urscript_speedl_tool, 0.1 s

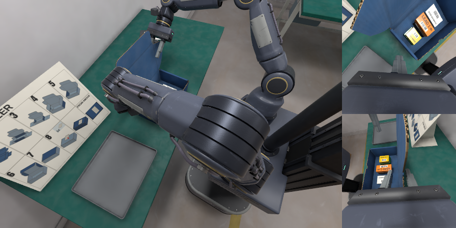R -89 518 620, -37 64 -67, -88 0 48, 36. L -135 552 335, 3 97 22, 97 -8 24, 0. Base. Camera 711, -1 87 50, 100 1 0

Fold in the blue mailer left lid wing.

speedl(in_tool([0.005, 0.004, 0.000, 0.00, 0.00, 0.00]), a=5) # right
rq_move(255) # right
speedl(in_tool([-0.019, -0.103, -0.075, -0.20, 0.20, 1.20]), a=5) # left
rq_move(254) # left
set_base([0.000, 0.000, 0.00])
